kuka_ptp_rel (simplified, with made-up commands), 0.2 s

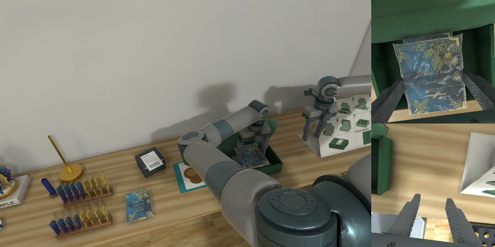R joints 85 49 -97 108 82 -80 60, 577 -272 942, 1 0 -100, -1 -100 0, 50. L joints 67 13 -81 85 67 -91 69, 614 -1 870, 0 0 -100, -1 -100 0, 110. Torso joints 783. Base. Camera -53 408 1645, 79 -12 -60, -22 -97 -8

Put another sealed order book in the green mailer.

R: PTP_REL {A1 -0.01, A2 -0.01, A3 0.00, A4 -0.05, A5 0.01, A6 0.00, A7 -0.04}
L: PTP_REL {A1 -0.88, A2 -0.78, A3 -0.40, A4 -3.49, A5 -0.90, A6 1.77, A7 -2.35}
L: GRIP(100.5)
